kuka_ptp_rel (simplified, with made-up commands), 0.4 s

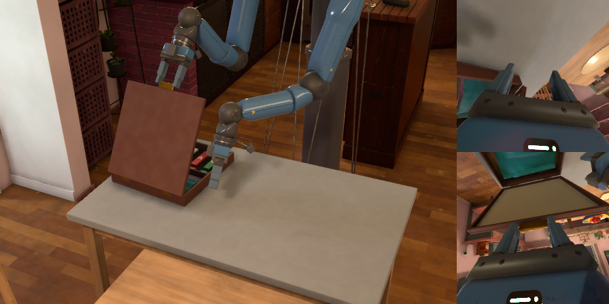R joints -7 12 126 5 -99 -5, 567 -137 1126, 62 16 -76, -25 97 0, 58. L joints -15 15 79 -14 -69 -31, 617 120 876, 47 11 -88, 65 63 42, 74. Torso joints 766. Base. Camera 1606 1210 1875, -60 -62 -52, -71 70 -2

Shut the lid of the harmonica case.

R: PTP_REL {A1 1.72, A2 -14.36, A3 7.20, A4 0.83, A5 5.46, A6 -1.92}
R: GRIP(47.9)
L: PTP_REL {A1 0.03, A2 0.04, A3 -0.08, A4 0.02, A5 0.04, A6 -0.02}
